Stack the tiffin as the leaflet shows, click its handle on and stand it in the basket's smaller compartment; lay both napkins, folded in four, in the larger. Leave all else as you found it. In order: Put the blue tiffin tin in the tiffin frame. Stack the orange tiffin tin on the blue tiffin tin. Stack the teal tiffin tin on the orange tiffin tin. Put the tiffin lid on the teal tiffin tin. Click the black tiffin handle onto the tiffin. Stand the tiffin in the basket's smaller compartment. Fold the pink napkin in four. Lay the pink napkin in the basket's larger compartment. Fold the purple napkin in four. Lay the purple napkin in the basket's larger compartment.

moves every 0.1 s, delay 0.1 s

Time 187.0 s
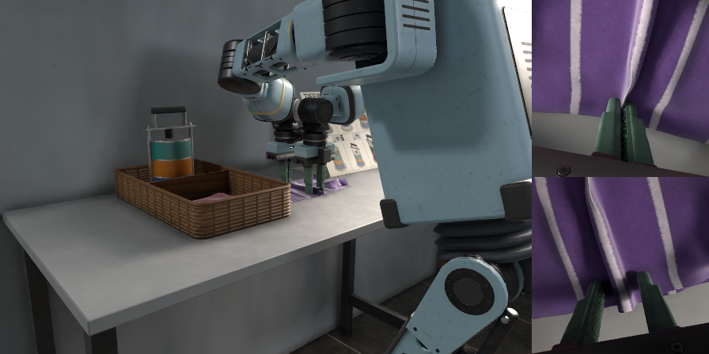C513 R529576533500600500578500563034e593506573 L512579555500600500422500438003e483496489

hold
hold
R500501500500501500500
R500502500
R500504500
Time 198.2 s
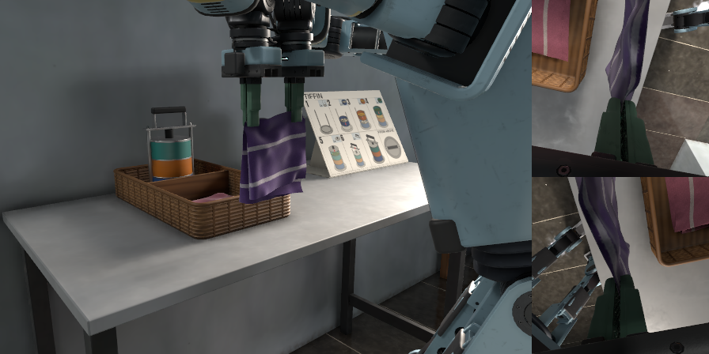C513 R509521461500600500437500578003e534476533 L488523444500600500563500422003e464458371

hold
hold
R500500500499501502500 L499497501499501502500
R500499499497502504500 L499494502497502505500
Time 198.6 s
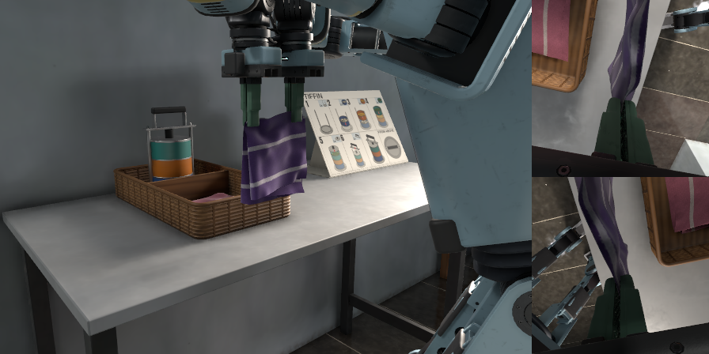C513 R509521461500600500437500578003e534476533 L488523443500600499563500422003e464458371

R499498499494504508500 L498490503495503508500
R499498499492505511500 L496486504492505510500
R497498499491506512500 L495483505491506512500e505478527
R494497499491506513500 L494482506491507513500e508475527
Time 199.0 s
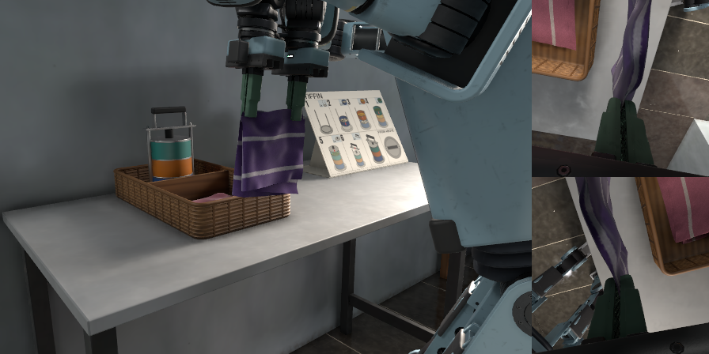C513 R508520460487599491442500582003e537477537 L487518445487599491558500418003e465454377

R492497500491507514500 L492482508491507514500
R490497501491507514500 L490482509491506514500
R487495502492507514500 L489481510491506514500
R485496503492507514500e511505513 L488481511492507514500
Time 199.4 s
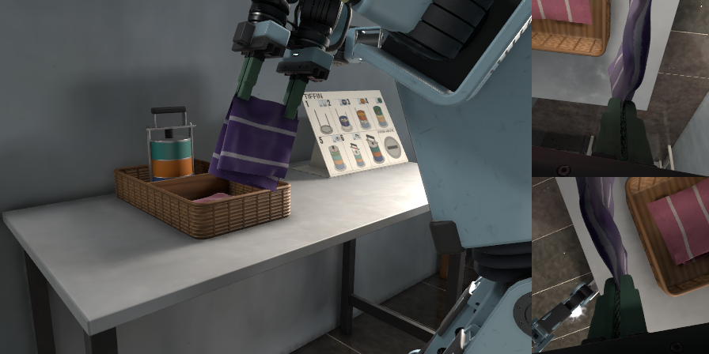C513 R504518461463591481453499588003e542481545 L482509449464591480548500412003e470442392

R484496503492506514500 L488482512492507515500e515477523
R482495504493506515500 L487482512493507515500e520474523
R482496505493507514500 L487483513493507514500e518479521
R482494505494506513500 L487483512494506513500
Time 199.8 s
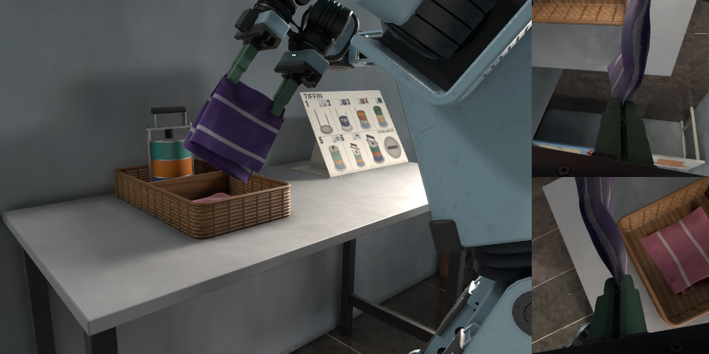C513 R497517462445580477460499592003e545484549 L477502454445580477540500408003e475435399

R486496504496504510500 L490488509496504510500
R491498502497503507500 L493493506498503507500
R495499501 L497496503
hold
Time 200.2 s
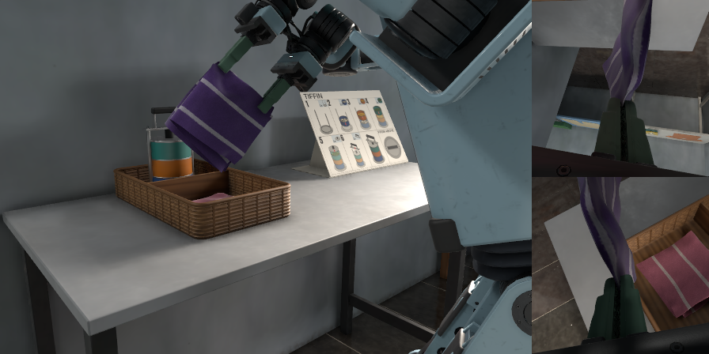C513 R492515464434571476466500594003e548487551 L474498457433571476534501406003e480431405

L500500500500500500500
hold
hold
hold
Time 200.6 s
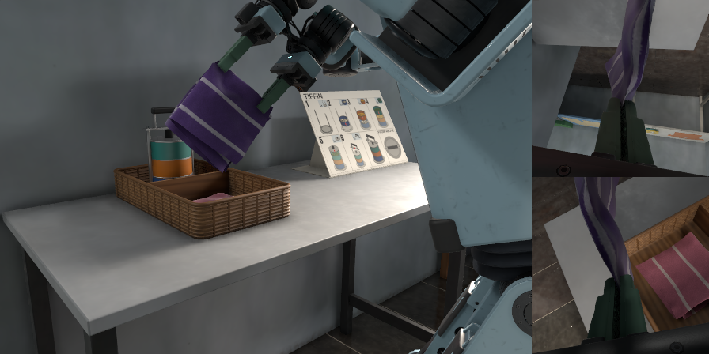C513 R492515464434571476466500594003e548488551 L474498458433571476534501406003e480431405

hold
hold
hold
hold
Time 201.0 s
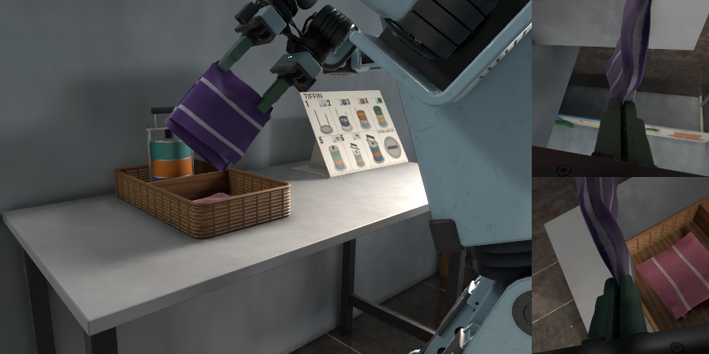C513 R492515464434571476466500594003e548488551 L474498458433571476534501406003e480431405

hold
hold
hold
hold
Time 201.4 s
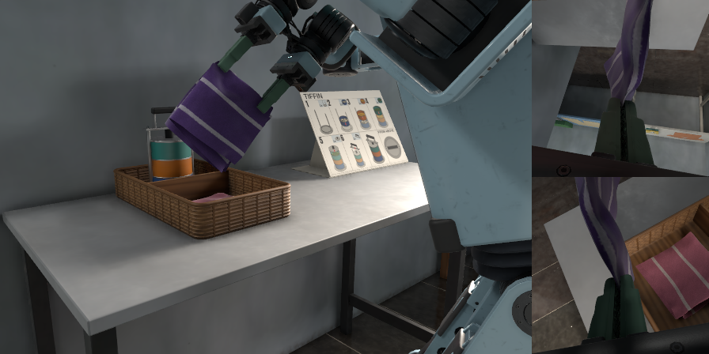C513 R492515464434571476466500594003e548488551 L474498457433571476534501406003e480431405

hold
hold
hold
hold
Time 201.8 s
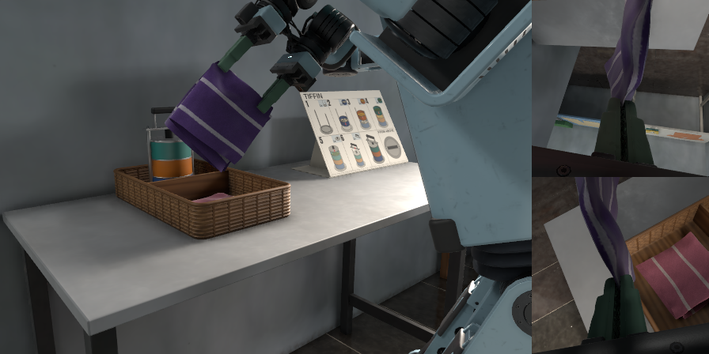C513 R492515464434571476466500594003e548488551 L474498457433571476534501406003e480431405

hold
hold
R500500500500500500533
hold
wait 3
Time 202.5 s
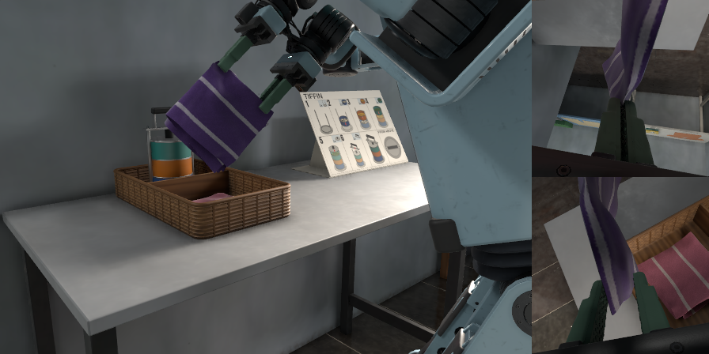C513 R492515464434571476466500594034e548488551 L474498457433571476534501406003e480431405

hold
hold
hold
hold
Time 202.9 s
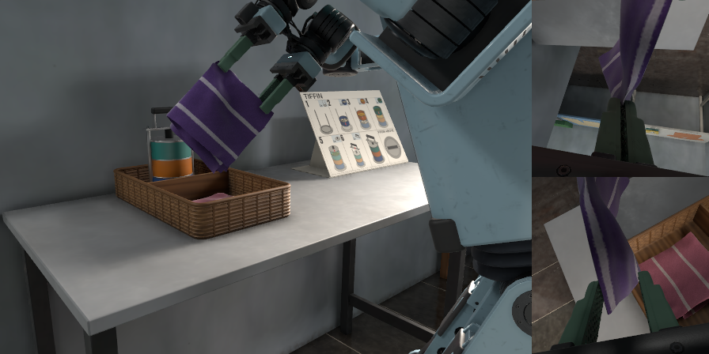C513 R492515464434571476466500594036e548488551 L474498457433571476534501406003e480431405

hold
hold
hold
hold
hold
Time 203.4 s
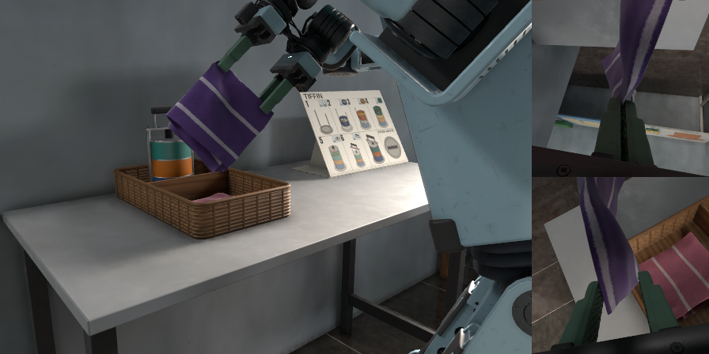C513 R492515464434571476466500594036e548488551 L474498457433571476534501406003e480431405

hold
hold
R501499499500500500474
hold
R501499499
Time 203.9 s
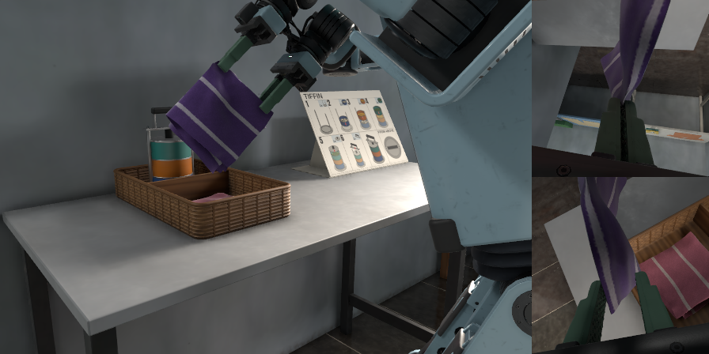C513 R492515464434571476466500594023e548488551 L474498458433571476534501406003e480431405

R501499499
R501499499500500500497
R501499499
R501499499500500500506
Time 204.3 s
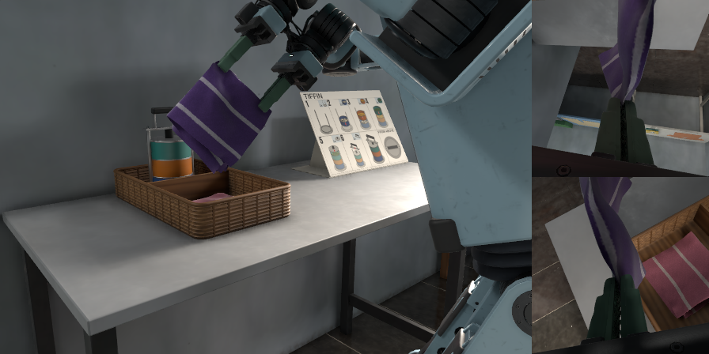C513 R492515463434571476466500594003e548487551 L474498457433571476534501406003e480431405

hold
R501500500
hold
R500500500
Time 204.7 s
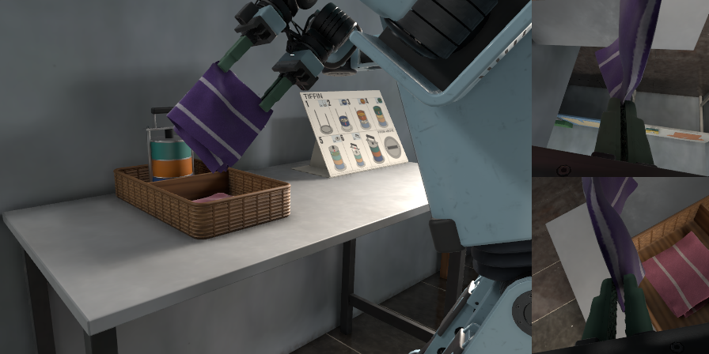C513 R493514463434571476466500594009e547487550 L474498457433571476534501406003e480431405

hold
hold
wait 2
R500500500500500500495
R500500500500500500495
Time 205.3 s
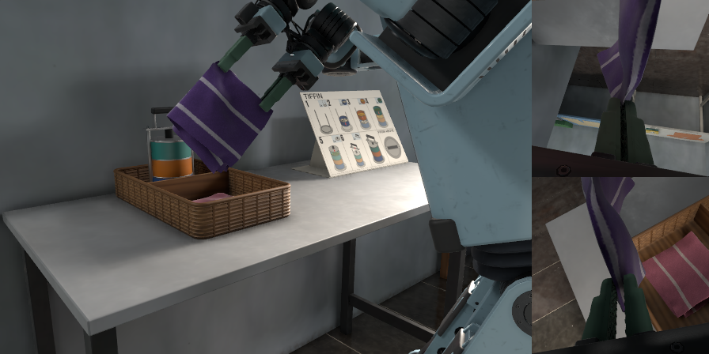C513 R493514463434571476466500594009e547487550 L474498457433571476534501406003e480431405

hold
hold
hold
hold
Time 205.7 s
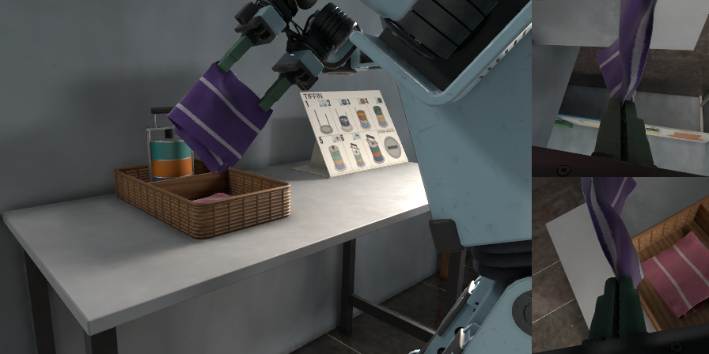C513 R493514463434571476466500594002e547487550 L474498457433571476534501406003e480431405

hold
hold
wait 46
R503500499501499498500 L503501498501499498500
R508500497502498496500 L506502495502498495500
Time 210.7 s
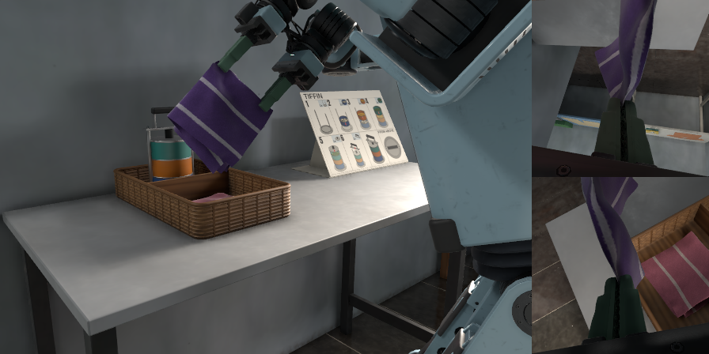C513 R493514463434571476466500594002e547487550 L474498457434571476534501406003e480431405

R513499495504496492500 L510505490503497492500
R517499493506495488500 L513507486504495489500
R517501494507494486500 L514510486506494486500
R516503495507494485500 L513512487507493485500
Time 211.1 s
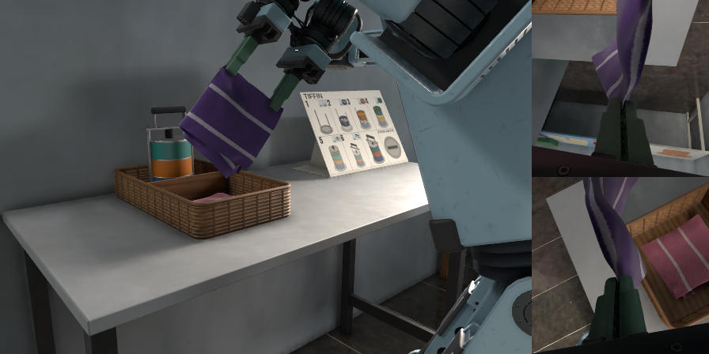C513 R500514460448583478459499591002e544482547 L479501452448582477541501409003e476433398

R514505498507494485500 L511515489507493485500
R512506499508493486500 L509517491508493485500e490513476
R510508501508493486500 L508519492508493486500
R509509501508493485500e492493488 L508520492509493486500
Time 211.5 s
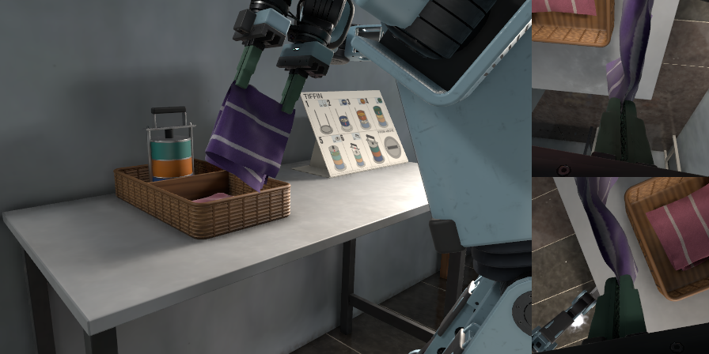C513 R505517460466592482451499587002e541479544 L483507448467593482549500413003e472438391

R507510501509493486500 L508521493509493486500
R506512501510493487500 L507523493509493486500
R506514501509493487500 L506524494509493487500
R504513502508494488500 L505523494509494489500
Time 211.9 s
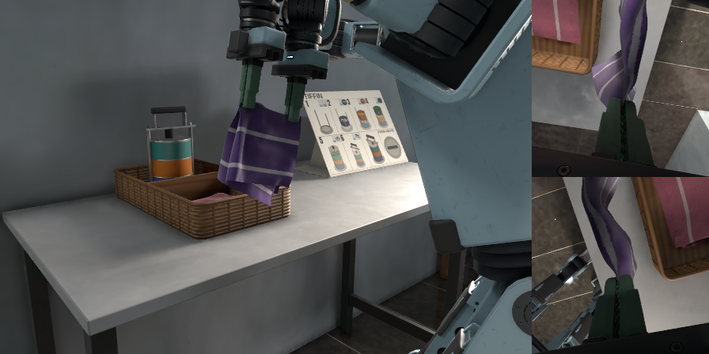C513 R508521460488599492442499581002e538477538 L486516445488599492558500418003e468446380

R503510501507496491500 L504517496507496492500
R502506501505497495500 L503511497504497495500
R501502501 L502505499502498497500
hold
